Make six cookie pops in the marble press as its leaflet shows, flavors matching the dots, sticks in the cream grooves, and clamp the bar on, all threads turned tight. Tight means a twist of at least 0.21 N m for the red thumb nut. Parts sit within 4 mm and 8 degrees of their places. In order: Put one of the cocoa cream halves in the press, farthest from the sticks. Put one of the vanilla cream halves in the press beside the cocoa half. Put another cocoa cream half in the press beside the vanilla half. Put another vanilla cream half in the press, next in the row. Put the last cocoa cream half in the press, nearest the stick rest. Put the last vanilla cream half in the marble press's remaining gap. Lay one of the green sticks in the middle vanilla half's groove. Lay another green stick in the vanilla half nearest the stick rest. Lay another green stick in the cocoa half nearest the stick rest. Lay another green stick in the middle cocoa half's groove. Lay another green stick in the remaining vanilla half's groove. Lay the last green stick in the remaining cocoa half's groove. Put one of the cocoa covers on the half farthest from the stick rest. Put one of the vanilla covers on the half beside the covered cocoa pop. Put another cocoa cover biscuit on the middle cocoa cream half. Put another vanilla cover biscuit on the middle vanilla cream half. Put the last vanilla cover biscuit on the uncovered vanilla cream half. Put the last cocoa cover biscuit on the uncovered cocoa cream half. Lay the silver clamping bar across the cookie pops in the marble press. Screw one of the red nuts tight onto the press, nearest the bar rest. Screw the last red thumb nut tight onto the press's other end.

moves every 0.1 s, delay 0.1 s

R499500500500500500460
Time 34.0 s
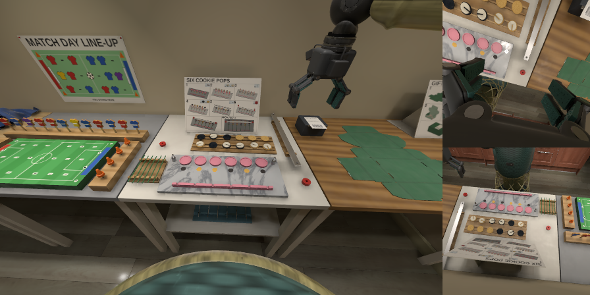C541 R570548358500600501600500494112e653503271

R495505503500500500460
R487513509500499500460
R478524517500499500460
R470533523500499500476e481496532
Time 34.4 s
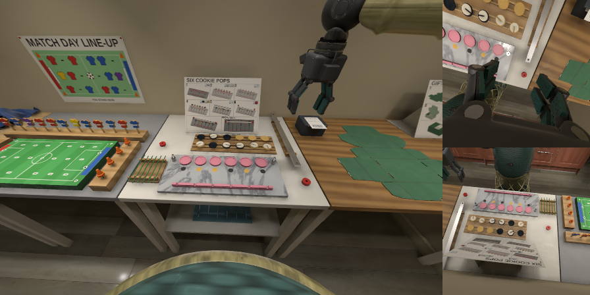C541 R566552361500600501600500495063e651502273

R465539526500498500500e477498538
R463541528500498500500e473499540
R463541528500498500500e471501541
R463541528501497500500e471503541
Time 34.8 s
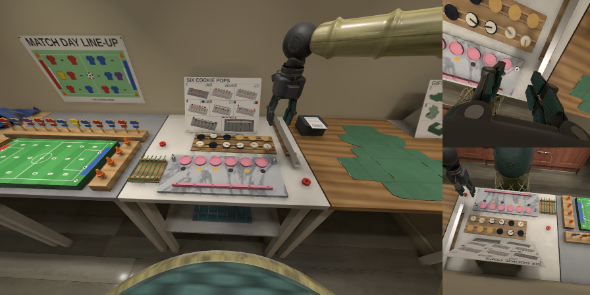C541 R549572374501600499600499498052e638500294

R462542528501497501500e470506541
R462542529501498501500e468509541
R463541529501498501500e467511540
R464539527501498501500e467513538
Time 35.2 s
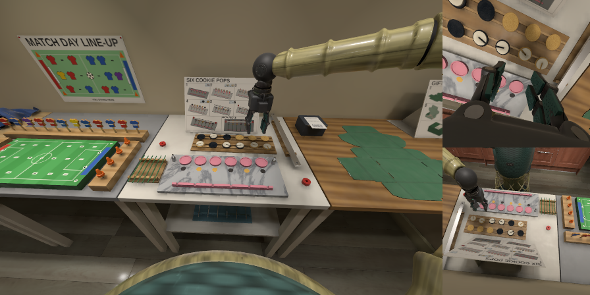C541 R535588386501600500600499501052e627503309

R469534523501498500500e471513532
R477526518
R486515510501499501500
R494505503
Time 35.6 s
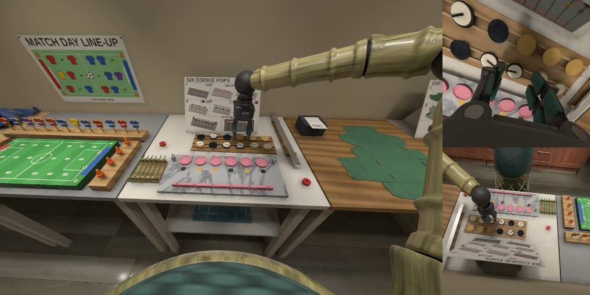C541 R523602395501600499600499504052e614508323

R499500500
hold
hold
R500504499
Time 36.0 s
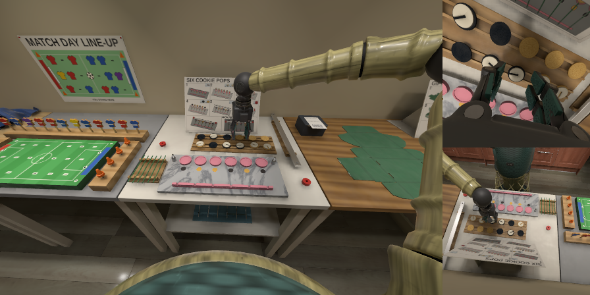C541 R522603395500600500600500504052e613509324

R502512497
R502517495
R502518495e504507503
R502517496e504508503
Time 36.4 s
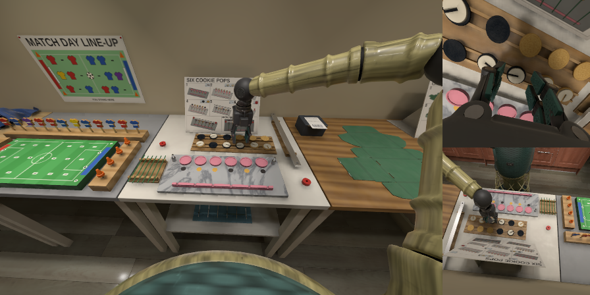C541 R523608394500600500600500504052e613510325

R502516497e502506503
R501512498e501504502
R499508499e501503502
R499505500
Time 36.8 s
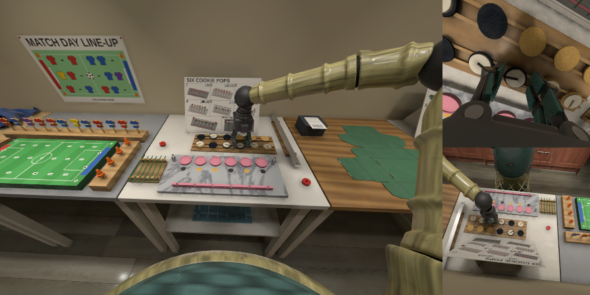C541 R524615393500600500600500504052e614513326

R500503500
R500502500
hold
hold
R500501500500500500490
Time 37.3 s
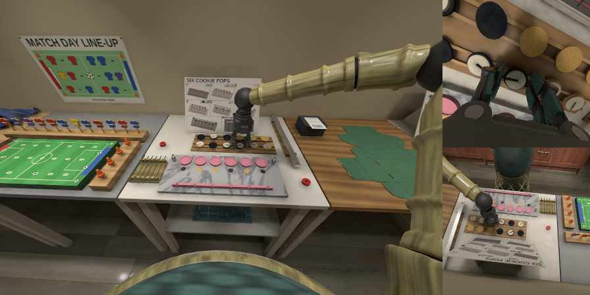C541 R524616393500600500600500504052e614513327

R500501500500500500490
R499501500500500500490
R499502500
R499502500500500500496
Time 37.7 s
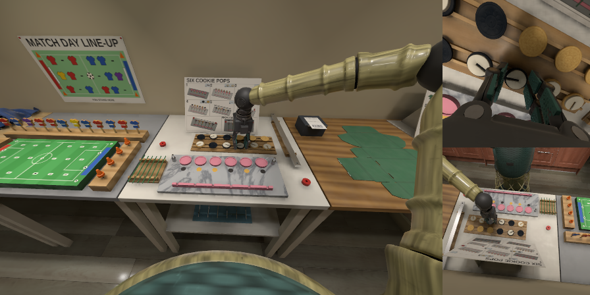C541 R524616393500600501600500504043e614513327

hold
hold
hold
R500497500
R500491499500499500500
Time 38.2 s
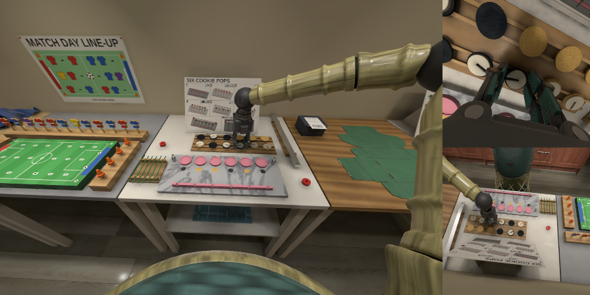C541 R524615393500600501600500504042e614513327

R500483498500491500500
R502478496500482500500e509500494
R508479488500473500500e519503489
R514482479500467500500e526504484
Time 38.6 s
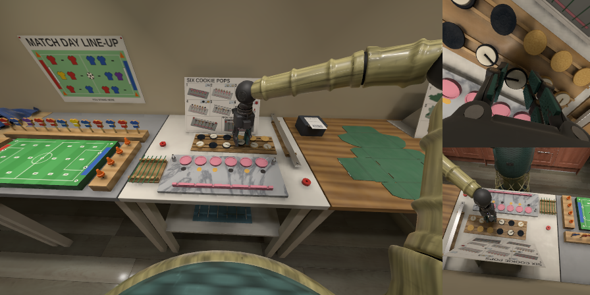C541 R525608392500600501597500523042e616512324

R518487472500464500500e530506481
R520493469499464500500e532509481
R521499469499464500500e532512481
R521500469499463500500e530513481
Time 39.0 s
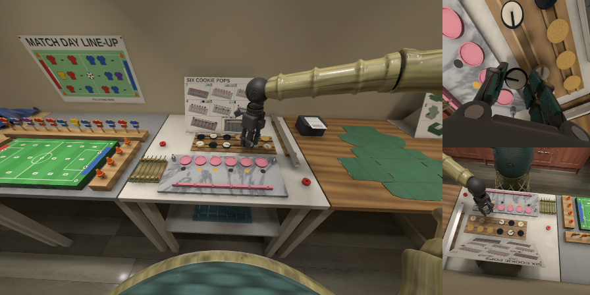C541 R533603379499600501571500571042e629514316

R521500469499464499500e529513480
R519500471500466499500e527513481
R515500476500472500500
R511500483499481500500
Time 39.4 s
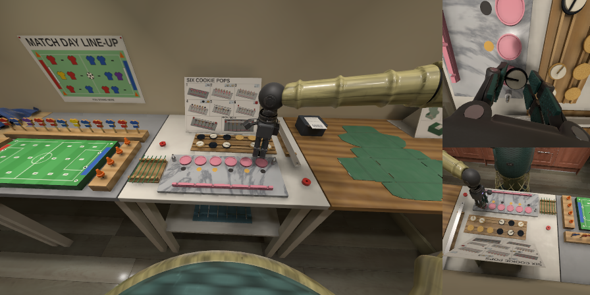C541 R541603366500600501525499597042e642520307

R505500492499490499500
R501500497
hold
hold
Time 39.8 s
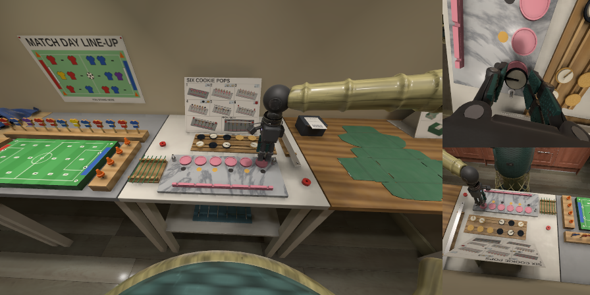C541 R544603362500600500512500599042e646522303

R500508501500499500500
R500515501
R500517501e502509504
R500515500501499501500
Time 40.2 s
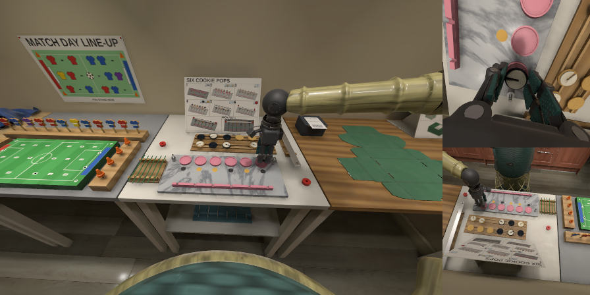C541 R544607363500600500511500599042e646523304

R499512500
R499508500
R499505499
hold
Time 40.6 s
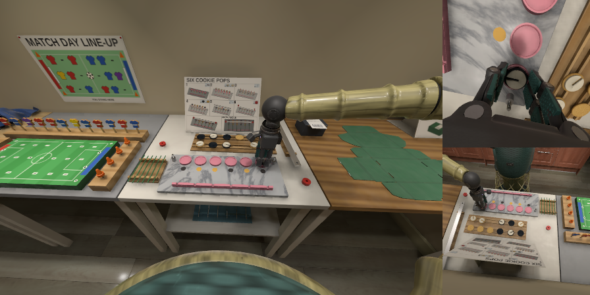C541 R544612363499600501510499599042e646525305

R500501500
hold
hold
R500500500500500500510
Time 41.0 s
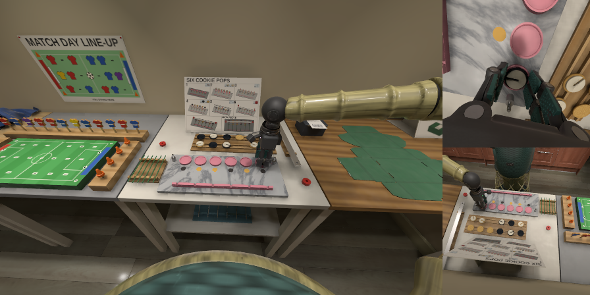C541 R544613363499600501510499599042e646526306

hold
hold
hold
R499499500
R499495500
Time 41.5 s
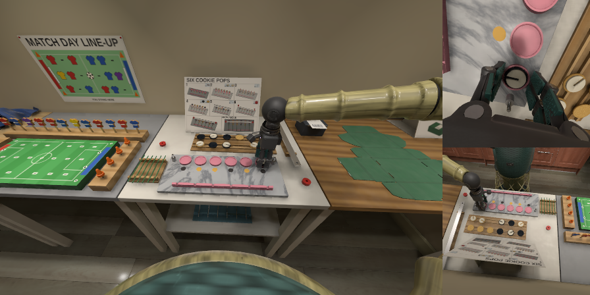C541 R544613363499600501510499599052e646526306

R500489501
R502481505500501499500
R506477512e501495496
R513482527500501500500e502501499
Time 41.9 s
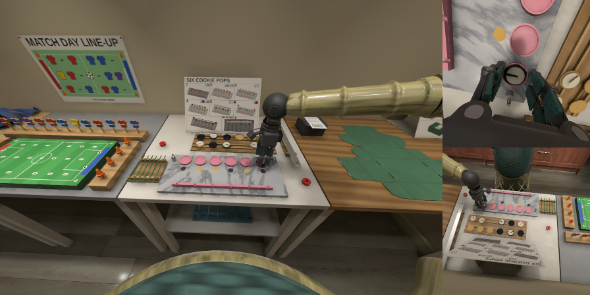C541 R544608364500600501511499599052e646523305

R520492541500502500500e500505504
R523501547500502500500e497507508
R521506544500502500500e496507509
R517508534e496507509
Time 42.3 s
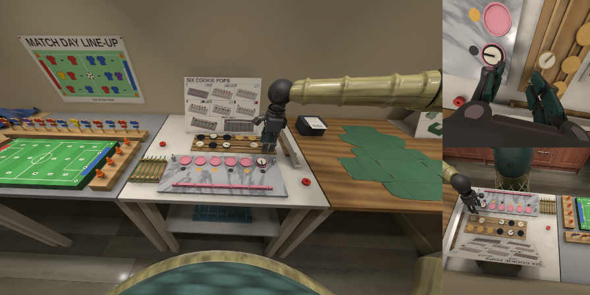C541 R552604379500600501513500599052e646525306

R512509524501501499500e498507507
R506506512e499504504
Re500500500
hold
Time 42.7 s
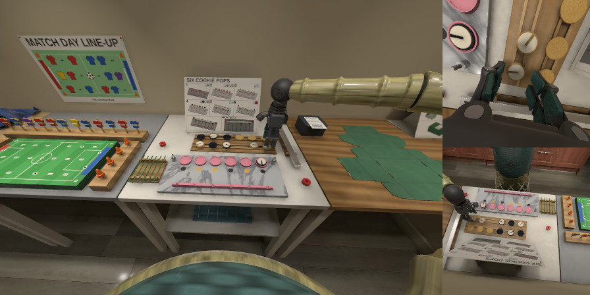C541 R558607390500600500515500599052e645528309

R499500500
hold
R499506500
R498512499
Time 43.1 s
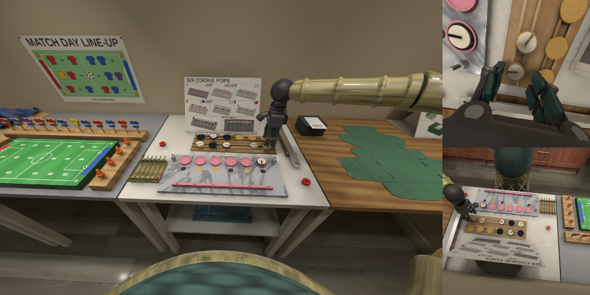C541 R558607391500600501515499599052e645528309

R498514499
R499513499
R499509499
R499506500
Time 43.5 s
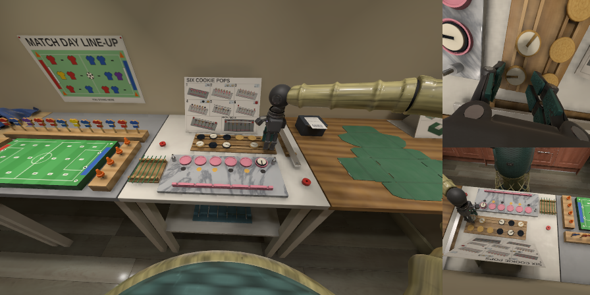C541 R558613390500600501514499599052e644529310

R499504500
R500502500
R500501500
hold
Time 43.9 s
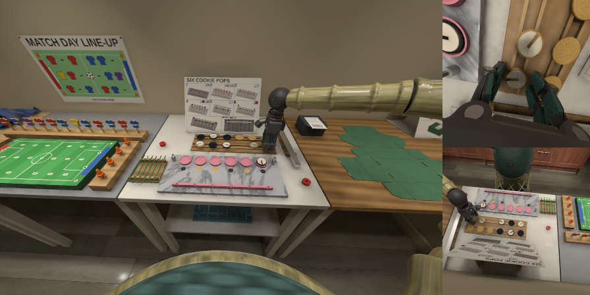C541 R558615390500600501514499599052e644530311

hold
hold
R500499500500500500488
hold
hold
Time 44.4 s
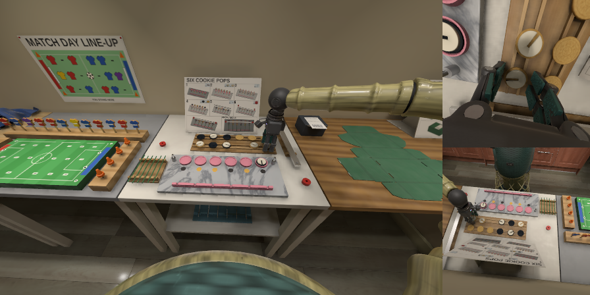C541 R558615390500600501514499599048e644530311

hold
hold
R499500499500500500496
hold
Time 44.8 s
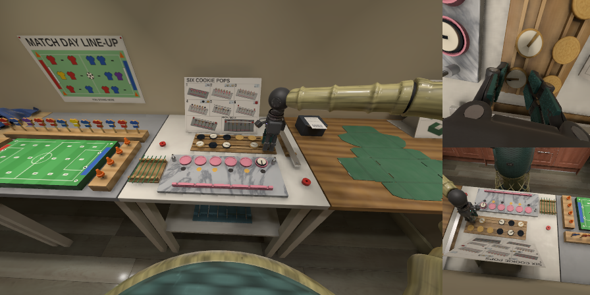C541 R558615390500600501514499599042e644530311

hold
hold
R500495500e502502499
R498490499
R491485492500502500500
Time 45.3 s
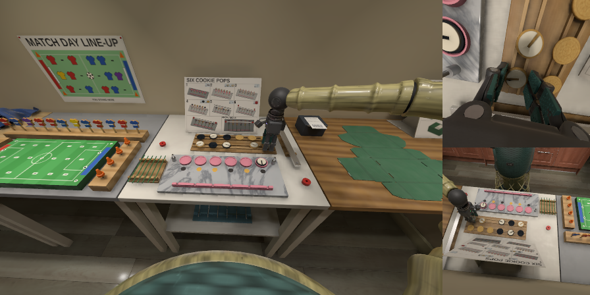C541 R558614390500600501514499599042e645530310

R481483483500504500500
R468487472500505500500e491487502
R458495463499505500500e487487506
R454499459499506500500e483486509
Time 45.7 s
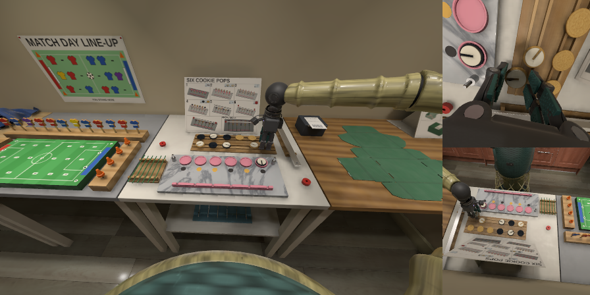C541 R549608383500600501520499598042e643526310

R456499460499506500500e481485510
R464499467499505500500e483487509
R474500477500504501500e487492507
R486501488
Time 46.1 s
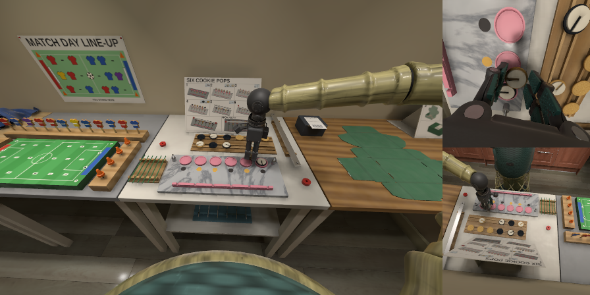C541 R529608366501600501529499596042e633518315

hold
hold
hold
R499505500
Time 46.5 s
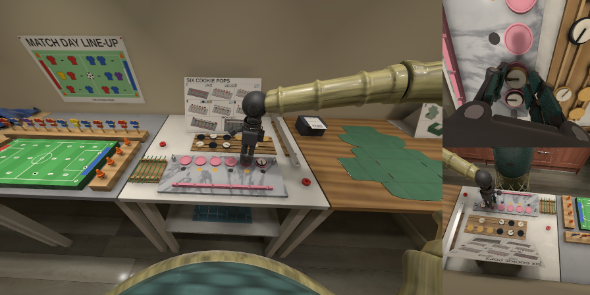C541 R527608364500600501529499596042e633518315

R499510500
R499510501
R499507500
R500505500
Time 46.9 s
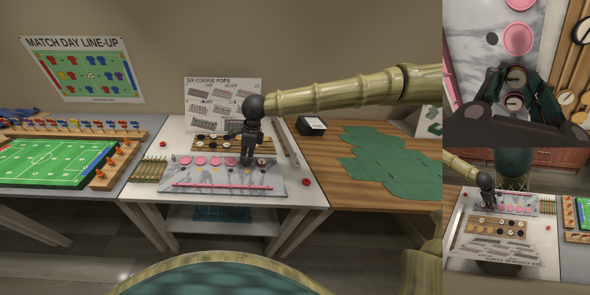C541 R527612364500600501529499596042e632519316

hold
R500501500
hold
hold
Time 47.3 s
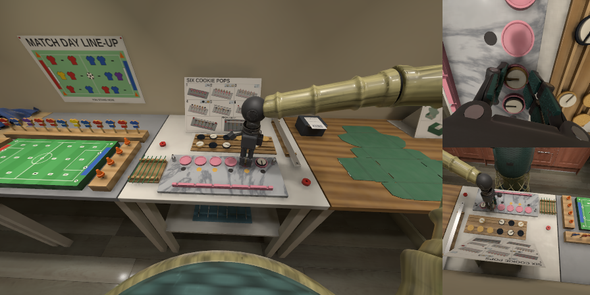C541 R527613364500600501529499596042e632520317

hold
R500500500500500500510
hold
hold
hold
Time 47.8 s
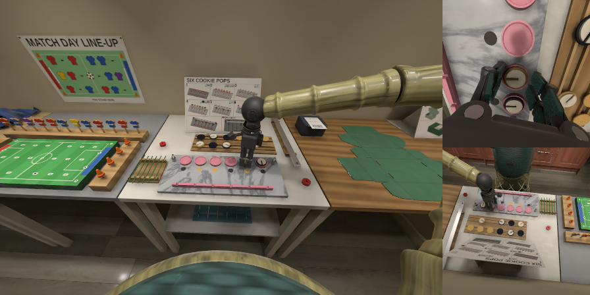C541 R527613364500600501529499596052e632520317

R499497500
R499492500
R496489505
R490488514e489497507
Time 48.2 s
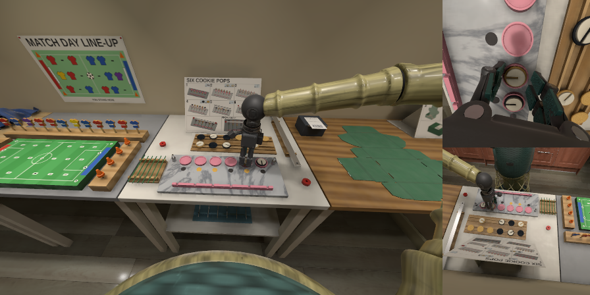C541 R527611364500600501529499596052e632519316

R481490526500501499500e479499516
R473494538e468500525
R469498545500501500500e463501528
R468499546e462503527
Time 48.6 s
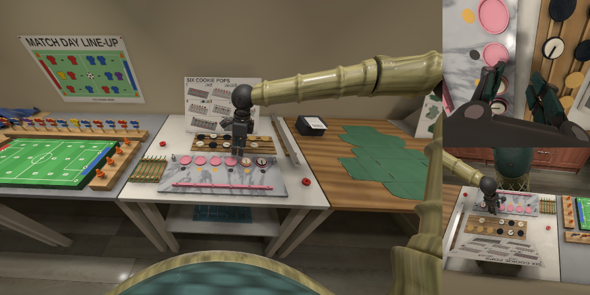C541 R518607378500600501530499595052e623518323

R472500539e466505523
R479500530501501500500e474503516
R487500519e485503510
Re495502504
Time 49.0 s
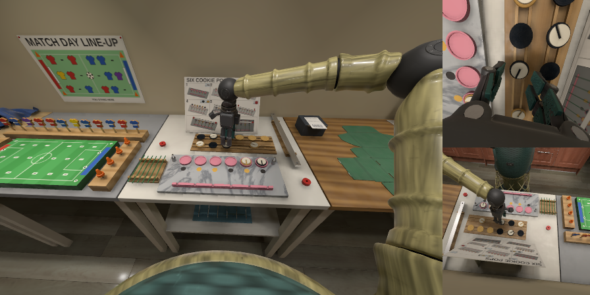C541 R507607393501600500532500595052e609519333

R499500501
hold
hold
R500506500
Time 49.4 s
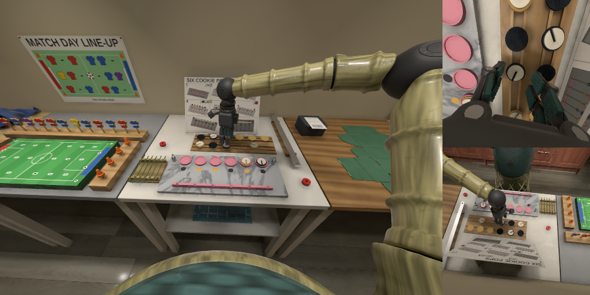C541 R506607394500600501532499595052e607520335

R501512500
R500515499
R500513499
R500509499
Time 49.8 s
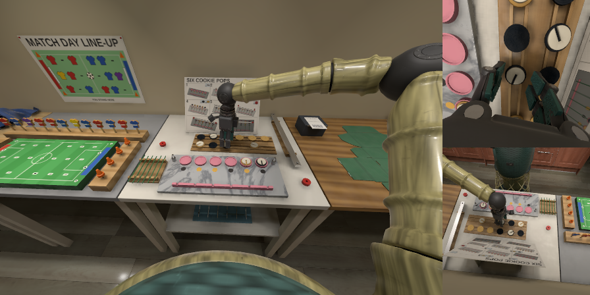C541 R507613394500600501532499595052e607522336

R500506500500500501500
R500504500
R500502500
hold
